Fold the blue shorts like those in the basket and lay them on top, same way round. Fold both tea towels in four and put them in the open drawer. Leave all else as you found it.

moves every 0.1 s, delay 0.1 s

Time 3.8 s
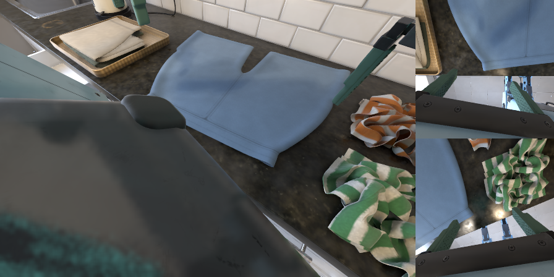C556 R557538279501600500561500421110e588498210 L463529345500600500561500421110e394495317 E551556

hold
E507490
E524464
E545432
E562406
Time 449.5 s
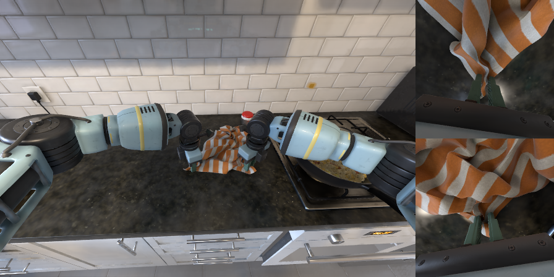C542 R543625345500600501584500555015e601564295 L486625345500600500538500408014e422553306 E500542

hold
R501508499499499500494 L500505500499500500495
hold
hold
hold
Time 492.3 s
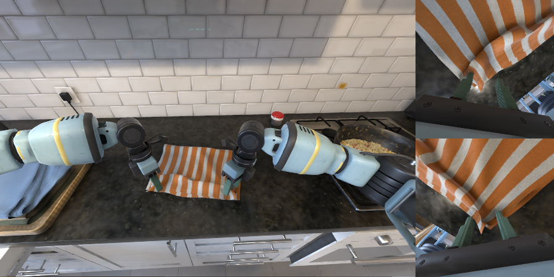C542 R521621319482597484572524566051e600571293 L456621324517597482559476423051e385552290 E500542

R500493500501500500505 L500492501501500500505
R500488501502500500500 L499488501501500500500
R501484501502500500504 L499484500502500500504
R501481501 L499481501
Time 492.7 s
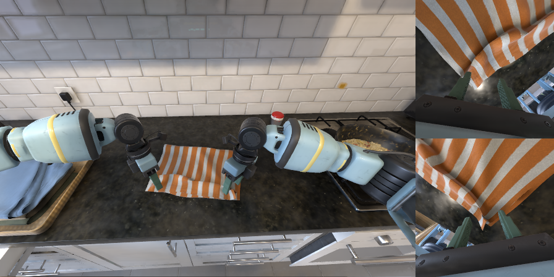C542 R522616319482597486572522566060e600569293 L456616324517597484559477422060e384550289 E500542

R501480501502500500500e503487503 L499481501502500500500
R502479502503500500500 L499480502503500500500
R503478502504500500504 L498478502504500500504
R503475502504500500500 L496475502504500500500
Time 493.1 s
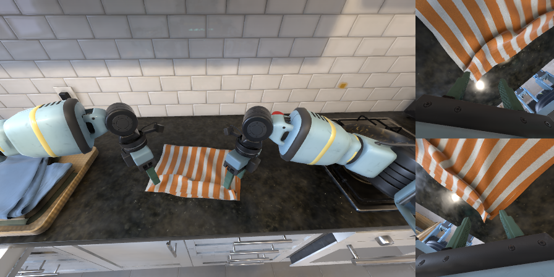C542 R522607320482598490572520567064e602563294 L455607324517598489559481421064e383546287 E500542

R504474502504500500500 L495474502504500500500e494485494
R505472503504500500500 L494472503504500500500
R506473503504500500500 L495472503504500500500
R504482502503500500500 L497482502
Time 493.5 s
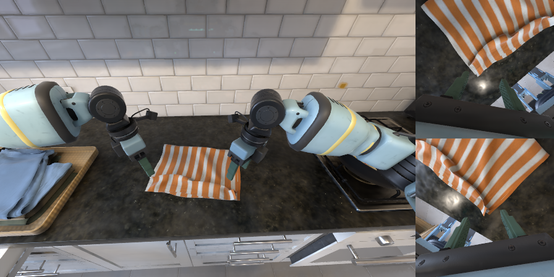C542 R524595321482598497572515568064e604557294 L453595326517598495559486420064e380540284 E500542

R501494501501500500503 L499494501501500500503
hold
hold
R500500500
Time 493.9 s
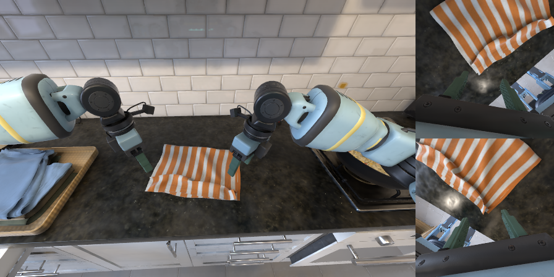C542 R525593321482598497572515568067e604557294 L452593326517598496559487420067e380540284 E500542

hold
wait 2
R492506510503505500503 L507506511502494500503
R484511520505511499506 L513512523505487499506
R482514523506513499500 L515515527506484499500
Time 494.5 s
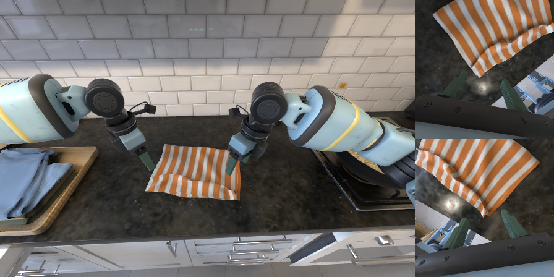C542 R522596325483598502577512563073e600558296 L455595331518598501566489426073e382541287 E500542

R483513522507513500504 L513515525506484500504
R485514519507513500500 L513514522507484500500e513501510
R486514517507513500503 L512514520507485499504
R487514515507513500500 L510513517506485499500
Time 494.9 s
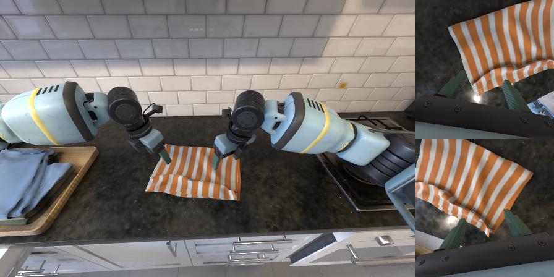C542 R515602334485598516588506547080e594560298 L461602341516598515582495442081e388542291 E500542

R489515513506513499504 L508515515506484500503
R491513511506512499500 L507514513507484500500
R494514509507512500504e492503502 L506515510506485499504
R496514506507513500500 L504515507506485499500
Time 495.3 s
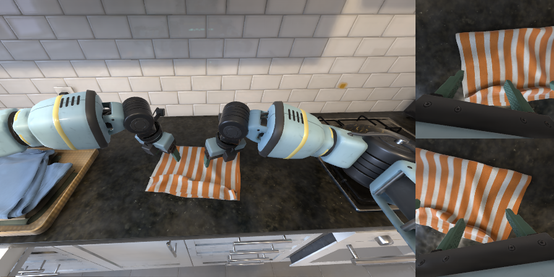C542 R511608339490596527595501530088e589562300 L464609346512596526593498463088e392545294 E500542

R498514504506512500500 L502514505506486500500
R499516501503507500500 L501516502504491500500
R500518499 L501518499e502506502
R500518498 L500518497e501505501
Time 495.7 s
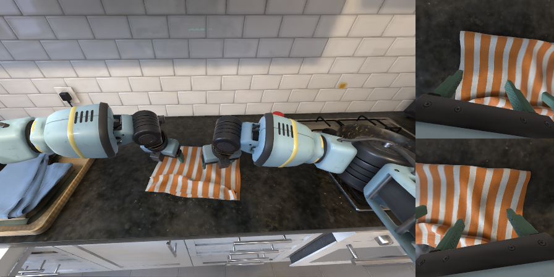C542 R510615340494594533598500519088e587566300 L465616348508594533597500477088e393548295 E500542

R500519496 L499518496
R500515495 L499514495
R500512493 L499512493
R500507490 L500507491
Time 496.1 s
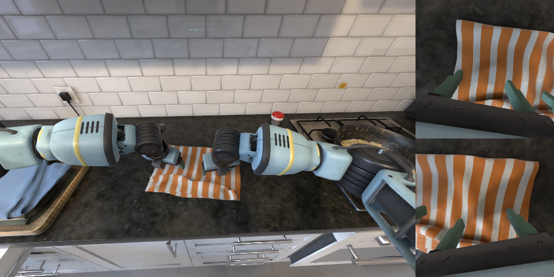C542 R510622338494594533598500519088e588570298 L465622345508594534597500476088e393551295 E500542

R500504486 L500504487
R500501484 L500502483
R500501482 L500501481
R500501482 L499501483
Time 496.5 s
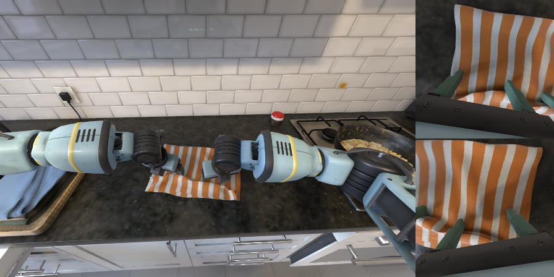C542 R510623331493594533598500519088e589571298 L465623339508594534597500476088e391552293 E500542

R500501483e502499499 L499500485
R500500485 L500500486
R500499486 L500500486
R500501485 L500501486
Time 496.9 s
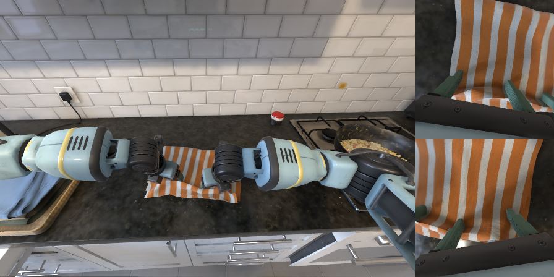C542 R510623325494594533598500519088e590572297 L464623332508594534597500476088e389553292 E500542

R500500486 L500500488
R500500486 L500500489e498497499
R500500488 L500500489
R500500493 L500499494
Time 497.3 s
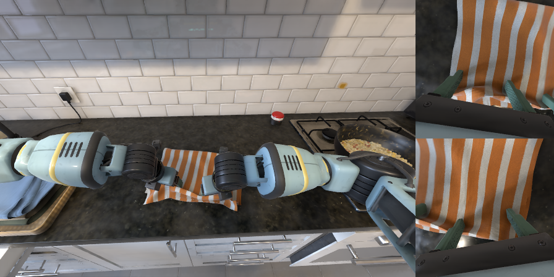C542 R510623319493594533598500519088e590573297 L464623327508594534597500476088e388552291 E500542

hold
L500500500
hold
hold
R499491503500501500500 L500492504
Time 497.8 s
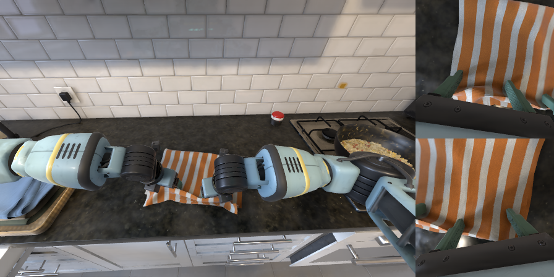C542 R510623318494594533598500519088e590573297 L464623327508594534597500476088e387552291 E500542

R498483506 L500483507
R499479507 L500479508
R501480507500500499495 L499481507499500500496
R503480507499497499500 L498481506498503501500
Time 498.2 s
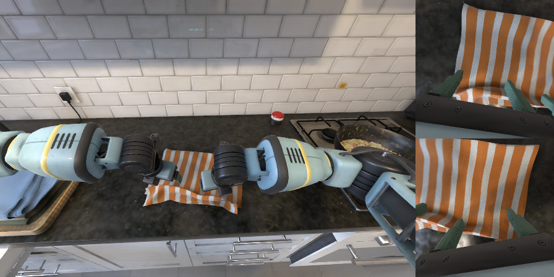C542 R510615321494594533598499518083e589569298 L464615330508594533597500476087e387548291 E500542

R504480507497493499496 L497481504496506501492
R507481507496492499500e507483501 L494481504496508502500
R509481507496492498496 L492481504496508502496
R513481506496492498500 L491480504496508502500
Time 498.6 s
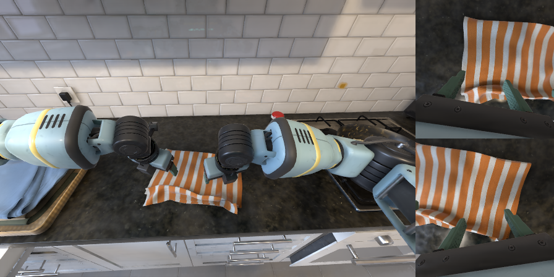C542 R513606324493596528596499529075e592562299 L462607331509596527594501466075e386543290 E500542

R515481505495492498495 L488481505495508502495
R518481506495492499500 L487481505495508502500e494488494
R520482507496492499496 L485481505496508502496e494488494
R522481507496492498500 L483481504496508502500
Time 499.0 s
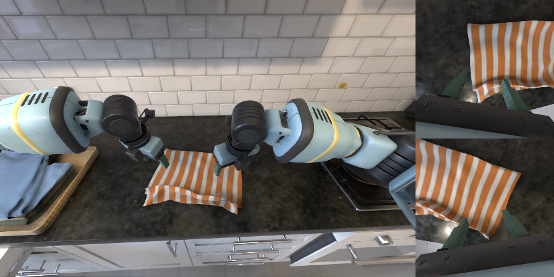C542 R520598326492598520591499541066e598557297 L456598333509598519589501454066e383538287 E500542

R522483505496492498500 L483483503496508501500
R514488504498495499500 L489489503498505501500
R505497501
hold
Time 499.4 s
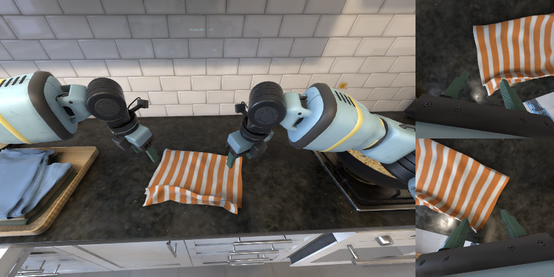C542 R526593327492598516588499548066e602554295 L452594334509598515585500448066e381537285 E500542

L500500500
hold
hold
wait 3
R500501509500494499500 L504501511500507501500
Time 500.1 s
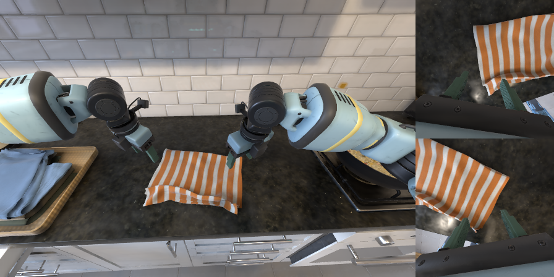C542 R526593327492598516588499547066e602554295 L452593334509598515585500448066e382537285 E500542

R500502519500489498500 L508502521500514502500
R501503523500487497500 L510503525500517503500
R502504522500487497500 L510503524501517503500
R501504520500486498500 L509504521502517503500
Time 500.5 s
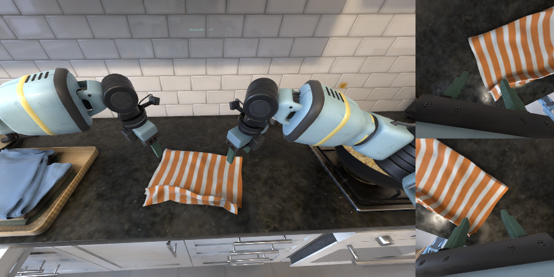C542 R527594336494599514578496563066e599554296 L455595344508599513571503430066e389538291 E500542

R501505519501486498500 L508506520502517503500e517499511
R501507517501487497500 L507507519501517503500e516501510
R501508517501487497500 L507507518501517502500e515504510
R500509516501487497500 L506509517501517502500
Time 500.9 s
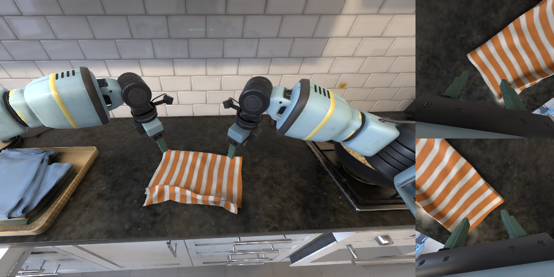C542 R527597344495599513563493577066e596554298 L459598352508599512550507414066e396539296 E500542

R501509514501487497500 L506509516501517503500
R501509512500487498500 L506509513501516503500
R501511511500487498500e494499502 L505510512501516503500
R500511510501486497500 L504511511501517503500
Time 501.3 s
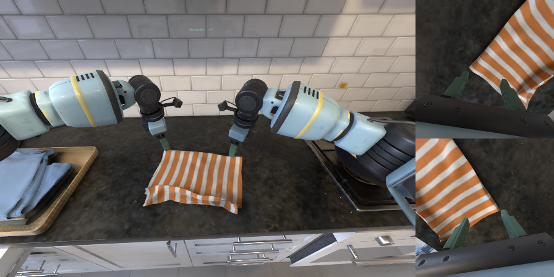C542 R528601349496599512546491588066e593555299 L461602358507599512527509404066e402541299 E500542

R500511508501486497500 L503512509501517503500
R500513506500487497500 L502513507501517502500
R501512505500487497500 L502512505501517502500
R501513504501487498500 L501512504501517503500
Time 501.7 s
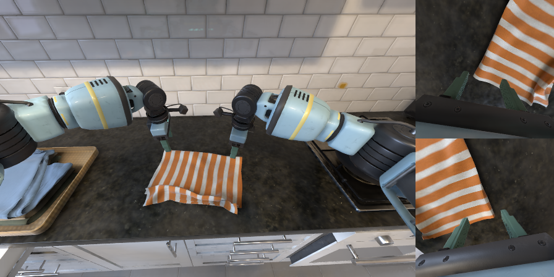C542 R528607353498599512527489596066e591556300 L463607362506599511501511401066e406545301 E500542

R500514502501488498500 L501513503501516503500
R501516501500493498500 L501516501501509502500e503505501
R500518500500497499500 L500518500e501505500
R499520500 L500519500
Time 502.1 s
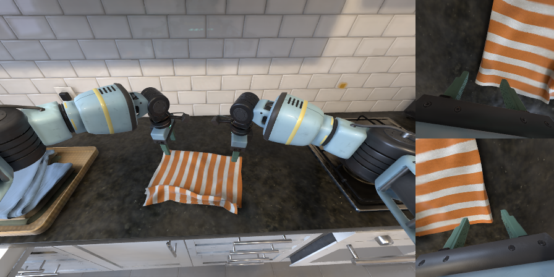C542 R528614353499599512515488598066e590559300 L463614362505599512485512402066e407548302 E500542

R500520499 L500520500
R500515500 L500517500
R500512500 L500512500
R500510500 L500510499
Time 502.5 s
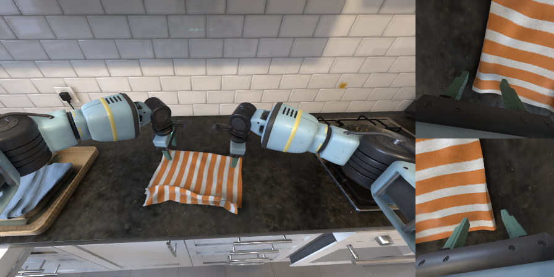C542 R528621353499599512514488598066e589563299 L463621362505599511486512402066e408551302 E500542

R500509500 L500509500
R500506500 L500506500
R500504500 L500504500
hold
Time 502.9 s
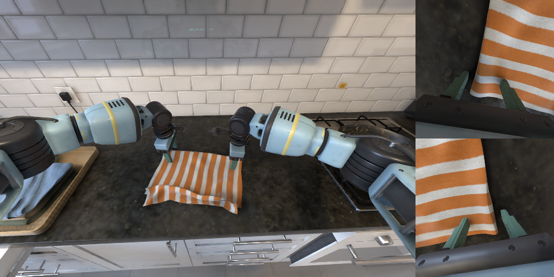C542 R528623353499599512515488598066e589564299 L463624363505599512486512402066e408553302 E500542

hold
R500503499500500500495 L500502499500501500495
R500503498500500500490 L500502498500501499490
R500502497 L499502497
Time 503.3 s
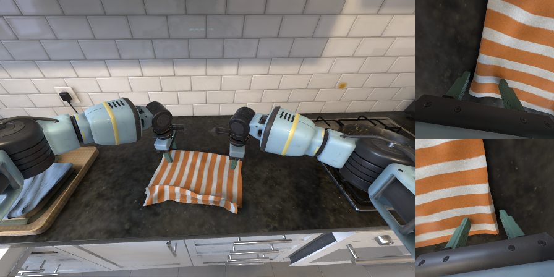C542 R528623353499599512514488598056e589564299 L463624362505599511485512402056e408553302 E500542

R500502498500500500496 L499502498500500500495
R500503497 L499502497
R500503497501500501495 L500502497500500500494
R500503497 L499502497
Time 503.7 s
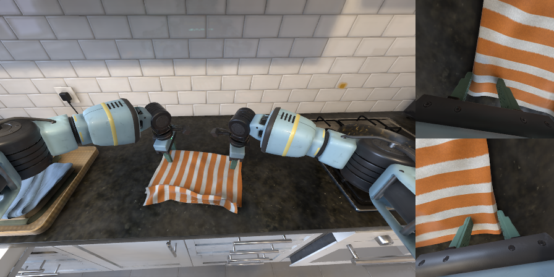C542 R528624352498599512515488598046e590565299 L463624361505599511485512402045e407553302 E500542

R500503498500500500493 L499502498500500500496
R500503497 L499502497
R500503498500500500496 L500502497500500500494
R500503497 L500502497
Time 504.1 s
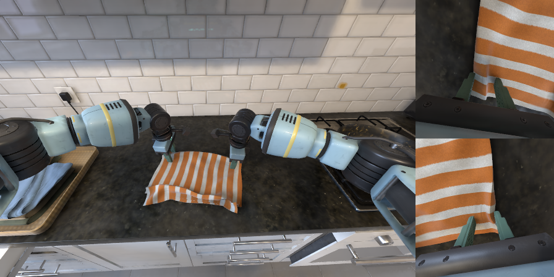C542 R528624351498599512514488598035e591565299 L462624360505599511485512402034e406553301 E500542

R500503497501500500495 L500502497500500499496
R500503497 L500503497
R500503498500500500495 L500503497500500500495
R500503497 L499503497
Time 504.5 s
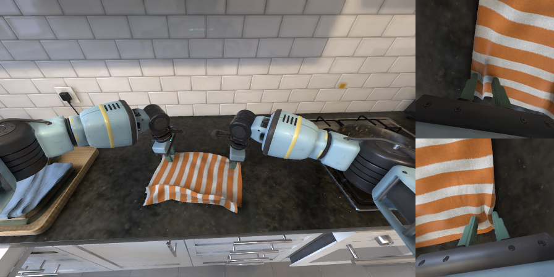C542 R527624350498599513514488598025e591565299 L462624359506599511485512402025e405553301 E500542

R500503497500501500495 L499503497500500500495
R500503497 L499503497
R500503498500500500500 L499503497
hold
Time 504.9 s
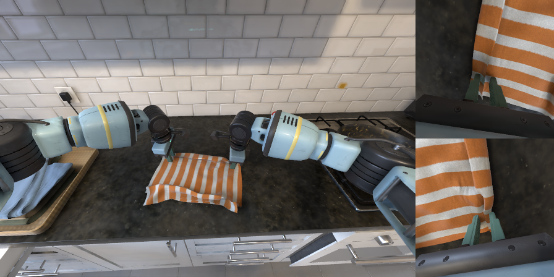C542 R527624348498599513515488598020e592565298 L462624357506599512485512402020e404553300 E500542

R501503499
hold
L500503499500500500503
L500503499500500500503
R500503499500500500503
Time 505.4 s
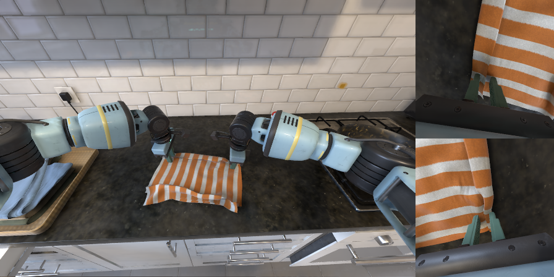C542 R527624348498599513515488598020e592565298 L462624357506599512485512402023e404553300 E500542

R500503499500500500503 L500503499500500500497
hold
R501504500500500500497
hold
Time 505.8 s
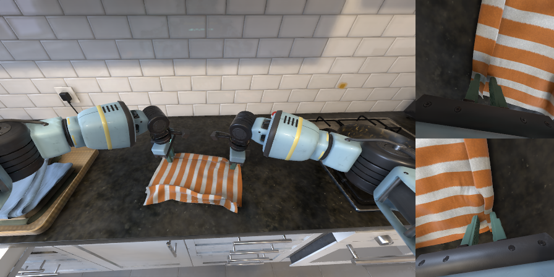C542 R527624348498599513515488598020e592565298 L462624357505599512485513402019e404553300 E500542

hold
hold
L500503500499500500503
R501503501500500500508 L500503501499500500509
R501503502 L501503502
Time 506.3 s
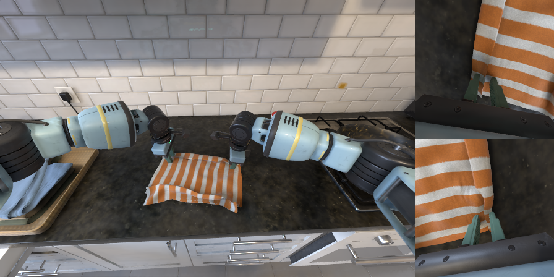C542 R527624348498599513515488598024e592565298 L462624357505599511485512402028e404553300 E500542

R501503503500500499511 L501503502500501500507
R501503504 L500503503
R501504504500500500507 L500503504500500500506
R501504505 L500503505
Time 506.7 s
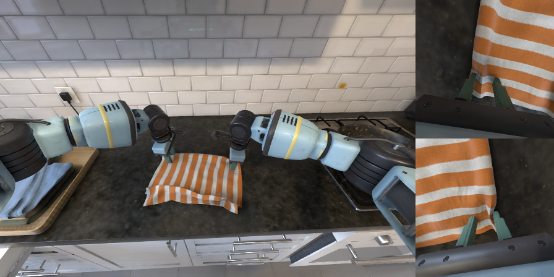C542 R528624350498599512515488598042e591565299 L462624359505599511485512402041e405553301 E500542

R501504504500500500506 L501503504500500500506e502498501
R501504505e499497501 L500503504
R501504504501500500507 L500503504500500500507
R501504505 L501503505
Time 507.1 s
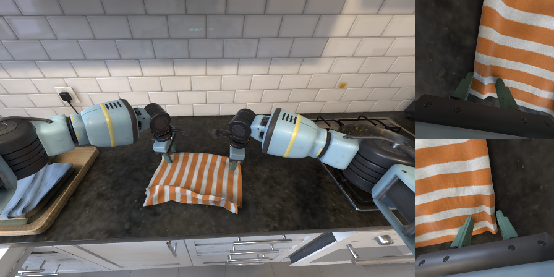C542 R528623351498599512514488598054e591564299 L463624360505599511485511402054e406552302 E500542

R501504504500500500506 L501503504501500500506
R501504505 L501503504
R501504504 L500503504500500500500
R501505503498500500500 L500504504497500500500
